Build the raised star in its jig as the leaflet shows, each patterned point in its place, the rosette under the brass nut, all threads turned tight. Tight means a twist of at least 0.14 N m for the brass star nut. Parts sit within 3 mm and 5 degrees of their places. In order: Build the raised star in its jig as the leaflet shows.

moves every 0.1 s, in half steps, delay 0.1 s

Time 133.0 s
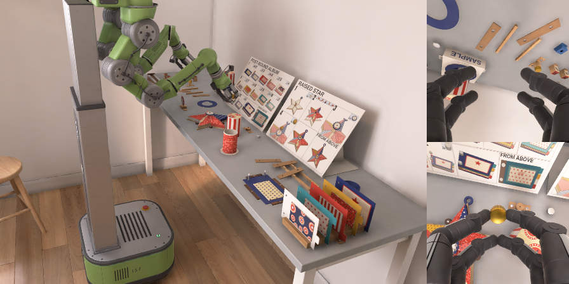C526 R525649677545584532561497421016t519485646i518517646m482506643r482493643e439627616 L469643787538582542422504563056t518536647i518464647m482465647r482536647e402632712

R446508528470468522500
R425526538460456533500
R413548541457448537500
R414566533462450531500
R430572523472458524500
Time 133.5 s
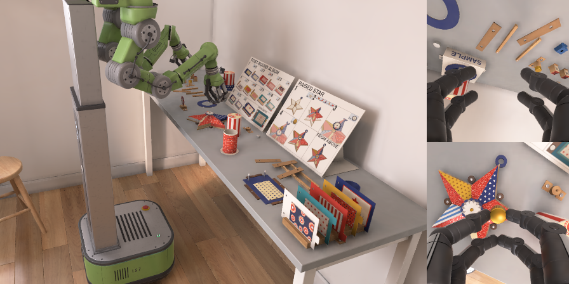C526 R505659686512599511588494452016t519485646i518517646m482506643r482493643e446618626 L469643787538582542422504563056t518536647i518464647m482465647r482536647e402632712

R455554511479474520500
R476528506485486515500
R490510501493494509500
hold
hold
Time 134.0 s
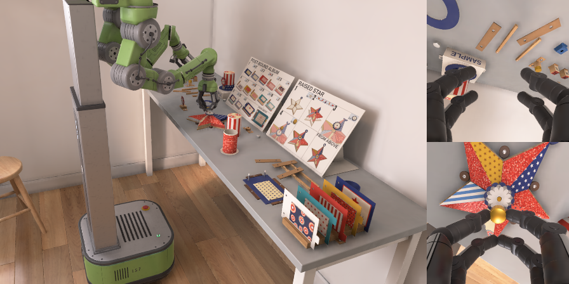C526 R499667688500600499594499465016t519485646i518517646m482506643r482493643e449617630 L469643787538582542422504563056t518536647i518464647m482465647r482536647e402632712

hold
R504504506
R509512511502502500500
R509514513
R507514510
R500510504
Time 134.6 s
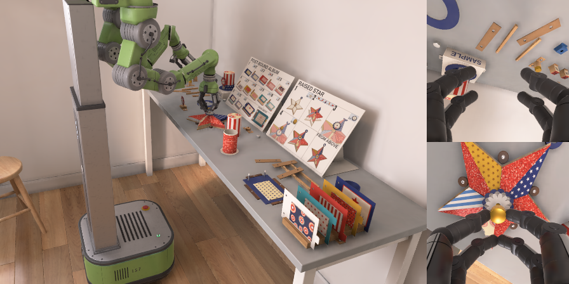C526 R500669690500600500593500464016t519485646i518517646m482506643r482493643e450618632 L469643787538582542422504563056t518536647i518464647m482465647r482536647e402632712

R498506498
R498504496
hold
R500502498
hold
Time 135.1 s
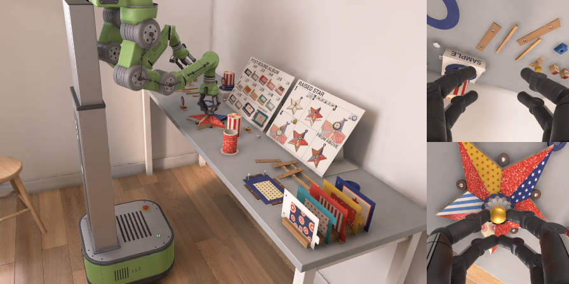C526 R500672690500600500593500464016t519485646i518517646m482506643r482493643e450619632 L469643787538582542422504563056t518536647i518464647m482465647r482536647e402632712

hold
hold
R498500498500508500500
R496500500500520500500
R494500502500546500500
R490500505500574502500
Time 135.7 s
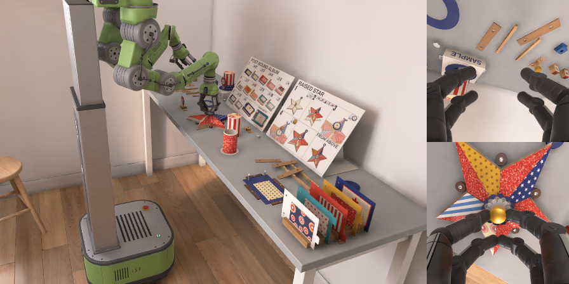C526 R500672691500600500591500458016t518485646i518517646m482506643r482493643e450619632 L469643787538582542422504563056t518536647i518464647m482465647r482536647e402632712

R489500509500596500500
R491500511500608500500
R493500513500612500500
R497500514500614500500
R499500516500614500500
